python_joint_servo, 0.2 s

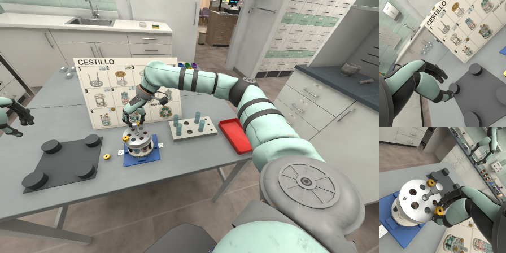R joints 80 60 -63 90 130 -72 -18, 542 -139 115, 0 -1 -100, 19 98 -1, 20, tips 14 23 104, 20 57 105, 5 56 105. L joints 118 63 -102 98 103 -56 61, 587 133 202, 0 0 -100, -94 34 0, 29, tips 12 -19 104, 20 -61 105, 5 -61 105. Torso joints 221. Base. Camera 142 -53 496, 52 -47 -71, -60 -79 9
right.servo_j([1.397, 1.052, -1.107, 1.573, 2.264, -1.252, -0.315])
right.gripper.move(0.020)
right.move_thumb(0.014, 0.023, 0.104)
right.move_index(0.020, 0.057, 0.105)
right.move_middle(0.005, 0.056, 0.105)
left.servo_j([2.065, 1.091, -1.776, 1.712, 1.793, -0.979, 1.062])
left.gripper.move(0.029)
left.move_thumb(0.012, -0.019, 0.104)
left.move_index(0.020, -0.061, 0.105)
left.move_middle(0.005, -0.061, 0.105)
torso.move(0.221)
base.move(0.000, 0.000, 0.000)

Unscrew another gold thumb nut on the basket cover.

right.servo_j([1.451, 1.148, -1.221, 1.782, 1.870, -1.006, 0.272])
right.move_thumb(0.014, 0.023, 0.105)
right.move_index(0.020, 0.056, 0.105)
left.servo_j([2.064, 1.090, -1.776, 1.709, 1.793, -0.979, 1.061])
left.gripper.move(0.030)
left.move_thumb(0.012, -0.018, 0.104)
left.move_middle(0.005, -0.060, 0.105)
